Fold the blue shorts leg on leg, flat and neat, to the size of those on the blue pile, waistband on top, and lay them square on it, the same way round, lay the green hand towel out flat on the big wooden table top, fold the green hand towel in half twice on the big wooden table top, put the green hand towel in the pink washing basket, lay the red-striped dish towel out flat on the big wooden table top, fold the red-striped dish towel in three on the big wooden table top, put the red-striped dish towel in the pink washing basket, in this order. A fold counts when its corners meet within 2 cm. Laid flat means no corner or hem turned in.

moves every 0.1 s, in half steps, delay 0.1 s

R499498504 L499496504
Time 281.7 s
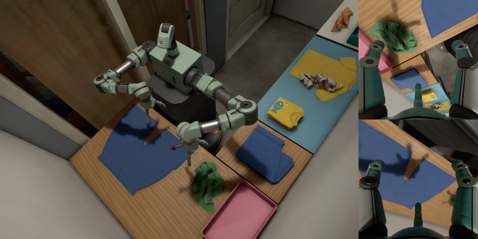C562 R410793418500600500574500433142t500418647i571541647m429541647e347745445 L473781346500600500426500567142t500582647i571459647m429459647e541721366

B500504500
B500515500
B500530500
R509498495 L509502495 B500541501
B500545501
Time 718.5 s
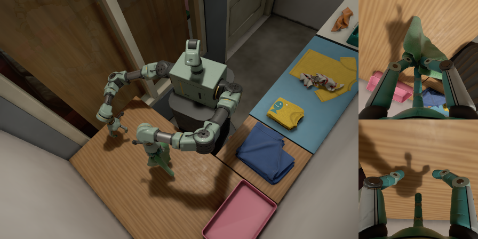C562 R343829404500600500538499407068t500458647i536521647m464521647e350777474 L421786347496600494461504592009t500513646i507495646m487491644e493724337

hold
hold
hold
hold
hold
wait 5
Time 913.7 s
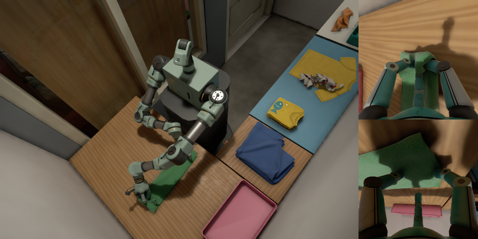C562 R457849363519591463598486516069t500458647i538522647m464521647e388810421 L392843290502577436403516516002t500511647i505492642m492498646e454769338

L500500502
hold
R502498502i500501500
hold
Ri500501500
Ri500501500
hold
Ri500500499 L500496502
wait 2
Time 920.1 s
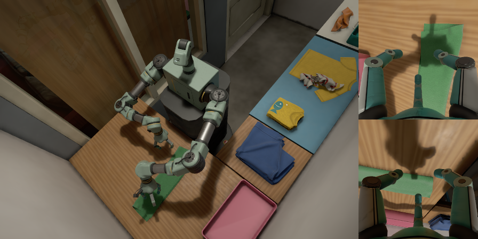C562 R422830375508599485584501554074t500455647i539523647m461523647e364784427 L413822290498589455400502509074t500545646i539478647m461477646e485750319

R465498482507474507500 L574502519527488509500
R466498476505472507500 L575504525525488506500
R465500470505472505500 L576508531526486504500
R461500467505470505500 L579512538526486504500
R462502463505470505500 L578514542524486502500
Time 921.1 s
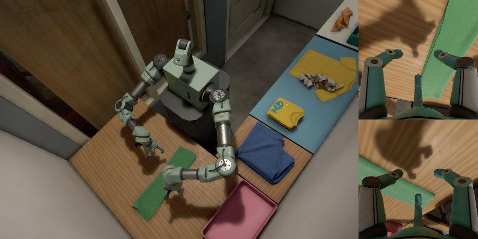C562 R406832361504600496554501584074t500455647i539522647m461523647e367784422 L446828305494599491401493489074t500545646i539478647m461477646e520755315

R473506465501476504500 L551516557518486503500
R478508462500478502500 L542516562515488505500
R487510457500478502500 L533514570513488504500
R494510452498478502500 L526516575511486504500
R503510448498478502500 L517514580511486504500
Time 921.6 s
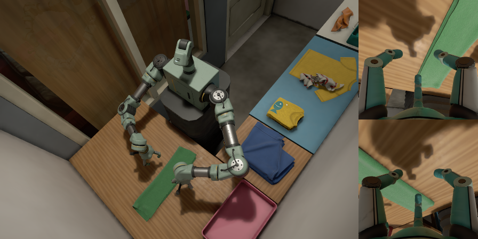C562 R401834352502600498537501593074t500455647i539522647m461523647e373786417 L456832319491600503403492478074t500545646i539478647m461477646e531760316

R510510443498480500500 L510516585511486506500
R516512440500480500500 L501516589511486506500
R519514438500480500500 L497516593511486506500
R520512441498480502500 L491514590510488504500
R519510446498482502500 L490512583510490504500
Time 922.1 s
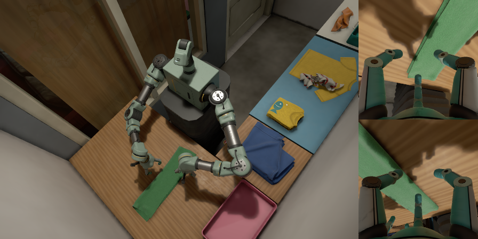C562 R403837339503600499522500598074t500455647i539522647m461523647e386786407 L457836337486599509406490467074t500545646i539478647m461477646e532765317

R519508459498486502500 L489510567508492503500
R515504472498490500500 L491506551506494503500
R508502487 L495502530
hold
hold
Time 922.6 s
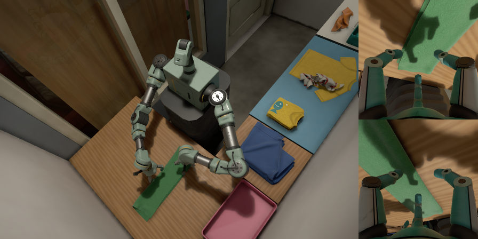C562 R406839331503600499513501599074t500455647i539522647m461523647e394785402 L455838349484598513408490461074t500545646i539478647m461477646e529769317

hold
hold
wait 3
L497498504
hold
hold
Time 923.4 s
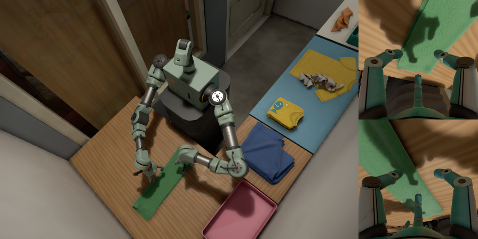C562 R406839331503600498513501599074t500455647i539522647m461523647e394785402 L455839349484598513408490462074t500545646i539478647m461477646e529769317

hold
L503498507
R499500504 L506498511
R499502504 L510500516
R501506506 L511502520
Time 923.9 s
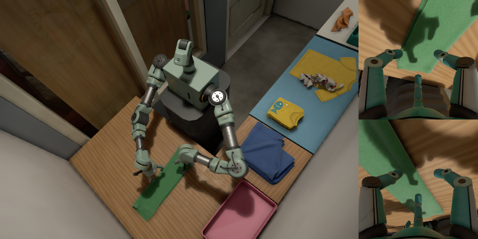C562 R406840331503600498513501599074t500455647i539522647m461523647e394785402 L456839350484598513408490462074t500545646i539478647m461477646e529769317

R501510506 L512506524
R501512504 L513510529
R499514504 L514512527
R501514504 L512512524
R499516504498500502500 L510514522
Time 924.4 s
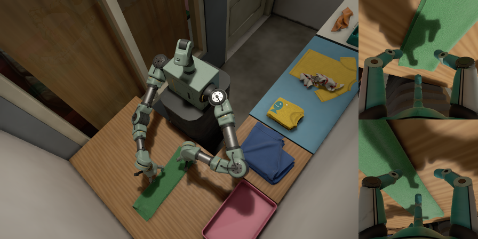C562 R406843331503600498513501599074t500455647i539522647m461523647e395787402 L459841355484598513408490462074t500545646i539478647m461477646e530771318

R499516504 L509516520
R499518504 L507518519
R501520504 L506520515
R501520504 L504522513
R501518504 L504522511
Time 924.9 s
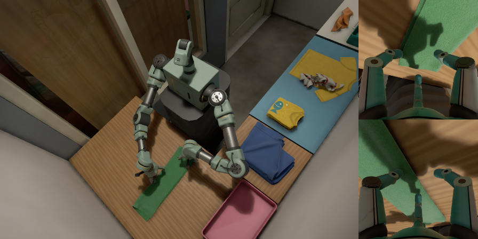C562 R406848331502600498513502599074t500455647i539522647m461523647e395789403 L460846359484598513408490462074t500545646i539478647m461477646e530775318

R499514504 L503516509
R501508504 L501512506
R501504504
hold
hold
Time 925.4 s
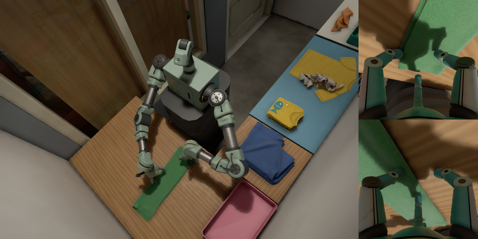C562 R406850331502600498513502599074t500455647i539522647m461523647e396790403 L460849359484598513408490462074t500545646i539477647m461477646e530777319

hold
hold
R499498504m500500499 L499500504
R499500504
Rm499500499
R501502504 L500500502
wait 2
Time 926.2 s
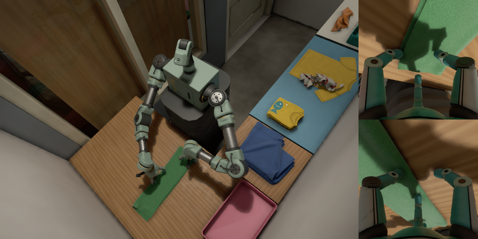C562 R406851331502600497513502599074t500455647i539522647m461523646e396791403 L460849359484598513408490462074t500545646i539477647m461477646e529777319

Rm500500501 L501500504
R500500502
hold
Rm499500501
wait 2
Rt500499500
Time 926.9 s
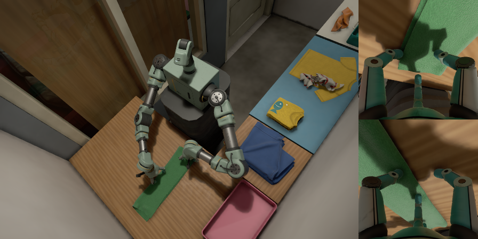C562 R406851331503600497513502599074t500455646i539522647m461523647e397790403 L460849359484598513408490462074t500545646i539478646m461477646e530777319

L499500504
R501500504 L501500504
L503500507i499499500
L505500509
Rt500499501m499499500 L506500511
L506500511
L506500511i500498501
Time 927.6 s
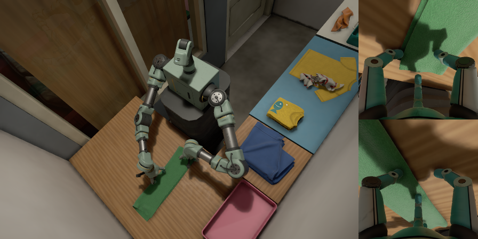C562 R406851331503600497513502599074t500455647i539522647m461523647e397790403 L461850361484598513408490462073t500545646i538479646m461477646e530777319

Rt500499500 L507500509
L507500509i501497501
L506502511
L506500511
Rm499499500 L508500512i501496501
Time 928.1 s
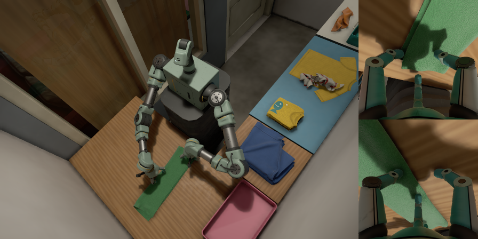C562 R406851331503600497513502599074t500455647i539522647m461523647e397790403 L462850362484598513408490462073t500545646i538480646m461477646e530778319

L508500512i501495501
L508502512
L506502511i502494500
L506500511
L506500511
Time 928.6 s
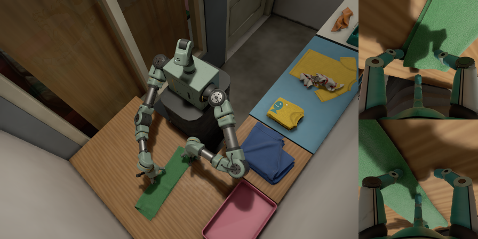C562 R406851331503600497513502599074t500455647i539522647m461523646e397791403 L464850364484598512408490462073t500545646i538479646m461477646e531779319

L507500509i502494501
L505502507
L503502507
hold
Li502494501
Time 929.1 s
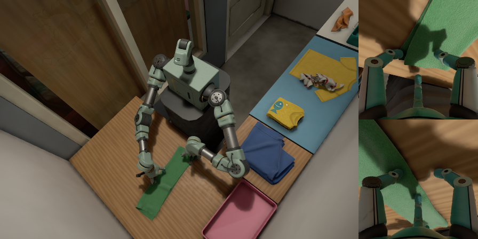C562 R406851331503600497513502599074t500455647i539522647m461523646e397791403 L464850365484598512408490462074t500545646i539478646m461477646e531779319

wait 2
R501490504
R502480502
R502468500498500500500
R504462499494498499500
R507462495486494500500m501500500
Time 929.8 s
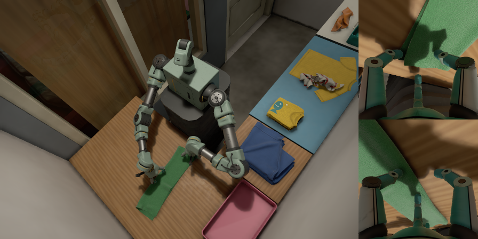C562 R407848330503600496513503599075t500454647i539522647m460522647e395789403 L464850365484598512408490462074t500545646i539477647m461477646e531779319

R510468489480492501500t500501500m501501500
R513474482473490502500
R518478475471488501500
R519482469471488501500
R520484465471488501500
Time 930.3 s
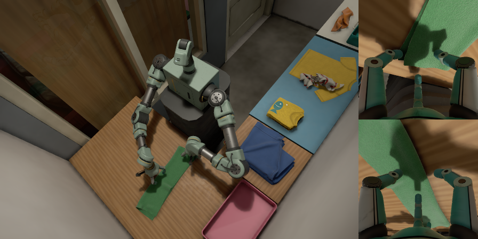C562 R410842325503598479505521598074t500455647i539522647m461523647e391792406 L464850365484598512408490462074t500545646i539477647m461477646e531779319

R520486463471488501500 Li503495501
R521490461471488501500
R522494463471488501500
R524498464469488501500
R524506464469490501500 Li503496501
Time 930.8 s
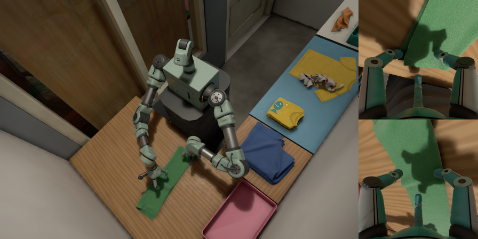C562 R414841316505591459496541591074t500455647i539522647m461523647e393795408 L464850365484598512408490462074t500545646i539477647m461477646e530779319

R524516464469492501500
R522526465471492501500
R521530469476494500500
R516526476480494501500
R513520484486496500500
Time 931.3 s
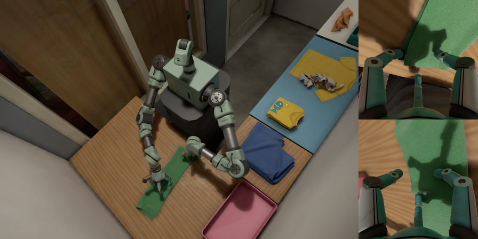C562 R419846307507581442491558581074t500455647i539522647m461523647e396802409 L464850365484598512408490462074t500545646i539477647m461477646e530779319

R507510493490498500500
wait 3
Ri499500500
hold
R500498502m500499500
R500498500
R500498500
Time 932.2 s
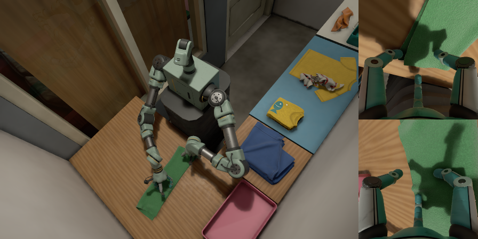C562 R420848306508579439490561578074t500455647i539522647m461522647e397803410 L464850365484598512408490462074t500545646i539477647m461477646e530779319

hold
hold
Li503496500
hold
R500500502
hold
hold
Ri500501500m501501501
Li503496501
hold
Rm501500500 Li502496501
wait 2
R500500500 Li502496502
hold
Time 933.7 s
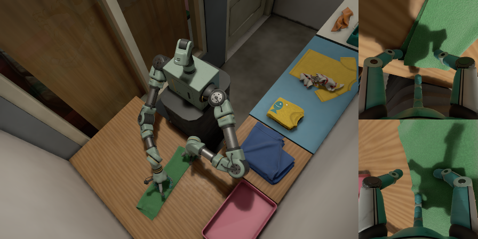C562 R420848306508579439490561578074t500455647i539522647m461522647e397803410 L464850365484598513408490462074t500545646i539477646m461477646e531779319

R498498500m500501500
R496498497m500501499
R495498495
R495498495
R495498495
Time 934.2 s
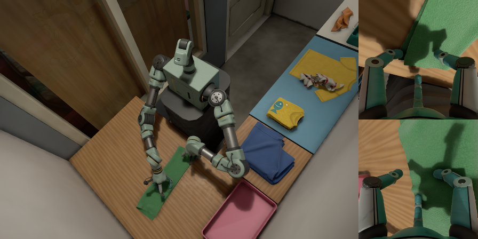C562 R419848305508579439490561578074t500455647i538523646m460523646e398802409 L464850365484598512408490462074t500545646i539478647m461477646e530779319

R495496495i502500500
R495496495m502500500 Li503496500
R493496495
R493496495
R493496495m502499501
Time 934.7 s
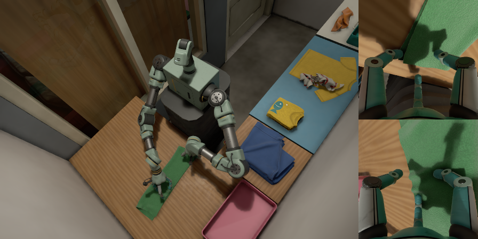C562 R418848303508579439491561578074t500455647i538522646m460523646e398801408 L464850365484598512408490462074t500545646i539478646m461477646e530779319

R495496495
R494496497i503501501m502499501
R494496497
R495496495
R495498495
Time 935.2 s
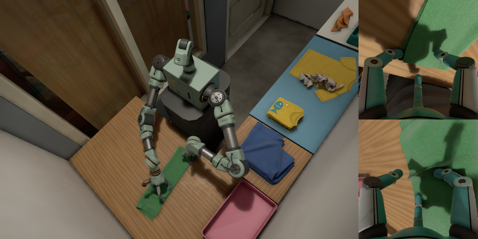C562 R417847302508579439490561578074t500455647i540523647m462522647e399800407 L464850365484598513408490462074t500545646i539477646m461477646e530779319

R495498495i501500500
R494496497
R494496497
R496496497
Ri501500500m500501499
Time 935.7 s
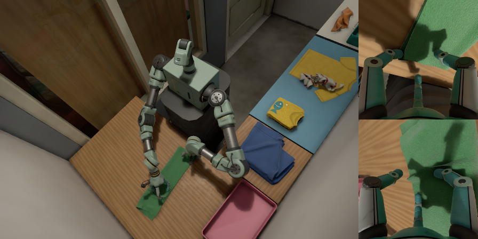C562 R416847300508579439491561578074t500455647i539523647m462522647e399799406 L464850365484598513408490462074t500545646i539478646m461477646e530779319

R498496500
Ri501499500
hold
Ri500499500m499500500
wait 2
R501490506 L502494502
R500480510 L502486500i502496501
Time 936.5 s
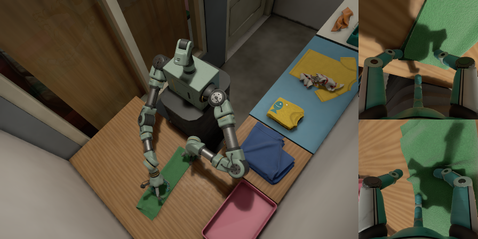C562 R415847300508579439490561578074t500455647i539522647m461523646e399798406 L464850365484598513408490462074t500545646i539478646m461477646e530779319

R501470516i500501500 L501474496
R500462522502500500500 L499464492
R497464530506502499500 L498460486498498500500i499501500
R494470535512504500500 L498462475496498497500i498503499
R493476539516504499500 L500466462497498495500
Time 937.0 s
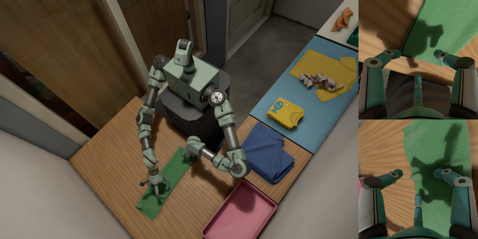C562 R415841304507580441491560580074t500455647i539523647m461523646e395798408 L465844363484598512408490461076t500545646i540474647m461477646e532774319

R493480541520504499500 L503470448497498495500
R493482543520504499500 L502472438497500495500i500501500
R491482543520506499500 L501474433495500495500
R488486545520506499500 L498476431495500495500
R486488544520506499500 L494478430495498495500
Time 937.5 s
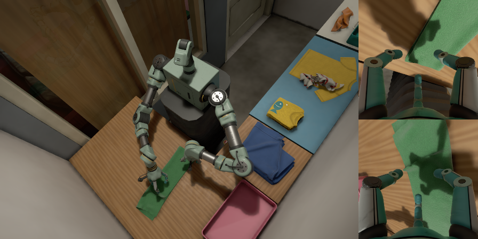C562 R413838313505588452494548588074t500455647i539523647m461523646e391795408 L465838350487599510408492461074t500545646i539477647m461477646e536768318

R487490542520504499500 L487484433497498495500
R489490539518504499500 L482486438497498495500
R490492535518506499500 L472492447497498495500
R489496531520506499500 L467494454495498495500
R489496529520508499500 L462498459
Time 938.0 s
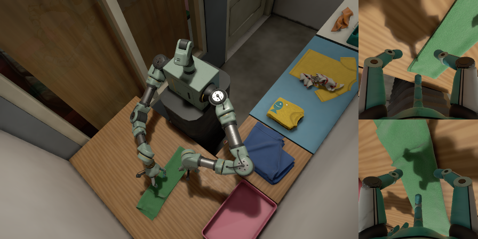C562 R411837321504594465498535594074t500455647i539523647m461523646e388792408 L461836336491599507409494460074t500545646i539477647m461477646e534765317

R489496527520508499500 L462498461497500495500
R489498527518508499500 L460498459496500497500
R490500525518506499500 L458500458496500497500
R490500525518506499500 L456502458496498497500
R492500523518508501500 L454504458496498497500e448494493
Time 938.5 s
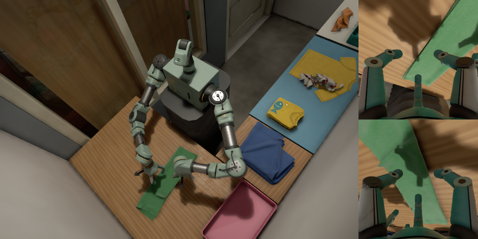C562 R408837326503598479504521598074t500455647i539523647m461523646e388788407 L453836326493600505409496459074t500545646i539477647m461477646e524764316

R492502521520508501500 L454506458496498497500
R493504519520508499500 L452508457496500497500
R491502517518506499500 L456510462496500497500
R491502515514506498500 L459510467496500497500
R496504513510504500500 L468508474
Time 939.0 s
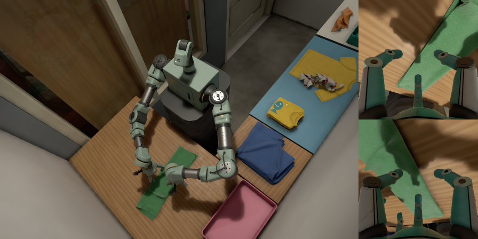C562 R406839330503600493510506599074t500455647i539523647m461523646e391785404 L443838316496600503409498459074t500545646i539477647m461477646e513764315

R496502510508504501500 L475506482
R499500508
L494500497
hold
hold
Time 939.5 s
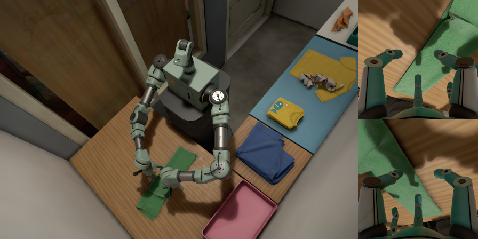C562 R406839332502600498512502599074t500455647i539523647m461523646e392785403 L439840313496600502409498459074t500545646i539477647m461477646e510765315

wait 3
R499496504
hold
hold
R501500504 L498500502
R504508503 L496506499498498498500
R506516501502500500500 L492516497
R506524499 L492522497499500496500
R506526499 L492526499
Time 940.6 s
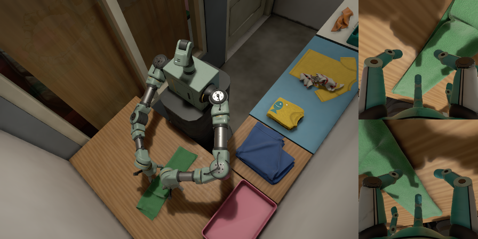C562 R406841331502600498512501599074t500455647i539523647m461523646e394785402 L438842312497600502409498458074t500545646i539477647m461477646e507766315

R504528501 L494526499498500498500
R502528502 L498526502
R499528504 L500526502498500500500
R501522504500500500500 L502524502
R501516504 L500518502
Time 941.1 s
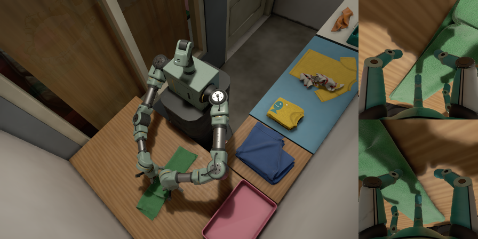C562 R406848331502600499512501599074t500455647i539523647m461523646e396788402 L437848311499600501409499458074t500545646i539477647m461477646e505770316

R501508504
L499502504
hold
hold
hold
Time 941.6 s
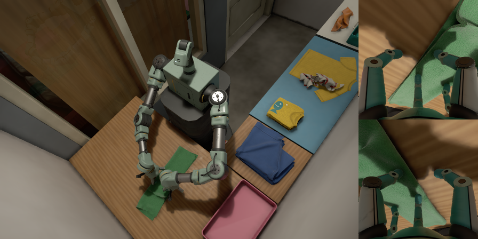C562 R407850331502600499512501599074t500455647i539523647m461523646e397789402 L437850311499600501409499458074t500545646i539477647m461477646e505770316

hold
R501500504 L502500502m499501500
R501502504 L500502502
R501504504 L500504502
R499504504 L500504502
hold
Rm500500501 L502504502
